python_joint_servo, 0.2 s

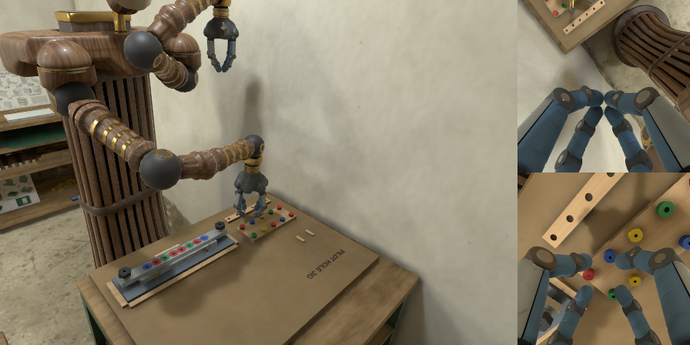R joints 9 78 -100 101 77 -83 104, 532 138 111, -1 -1 -100, 98 -18 -1, 49, tips 0 -34 179, 34 -1 179, 1 34 178, -35 0 179. L joints -62 107 31 135 -148 -112 -6, 289 253 621, 0 0 -100, 0 -100 0, 10, tips 0 14 179, 14 0 178, 0 -15 179, -14 0 178. Torso joints 416. Base. Camera 1169 -782 867, -49 74 -46, 82 57 4
right.servo_j([0.162, 1.364, -1.740, 1.768, 1.336, -1.455, 1.822])
right.gripper.move(0.049)
right.move_thumb(0.000, -0.034, 0.179)
right.move_index(0.034, -0.001, 0.179)
right.move_middle(0.001, 0.034, 0.178)
right.move_ring(-0.035, 0.000, 0.179)
left.servo_j([-1.075, 1.863, 0.532, 2.360, -2.586, -1.955, -0.099])
left.gripper.move(0.010)
left.move_thumb(0.000, 0.014, 0.179)
left.move_index(0.014, 0.000, 0.178)
left.move_middle(0.000, -0.015, 0.179)
left.move_ring(-0.014, 0.000, 0.178)
torso.move(0.416)
base.move(0.000, 0.000, 0.000)

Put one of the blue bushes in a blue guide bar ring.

right.servo_j([0.137, 1.335, -1.760, 1.723, 1.301, -1.423, 1.826])
right.gripper.move(0.050)
right.move_thumb(0.000, -0.035, 0.178)
right.move_ring(-0.035, 0.000, 0.178)
left.servo_j([-1.074, 1.864, 0.532, 2.357, -2.588, -1.957, -0.099])
left.move_index(0.015, 0.000, 0.179)
left.move_ring(-0.015, 0.000, 0.179)
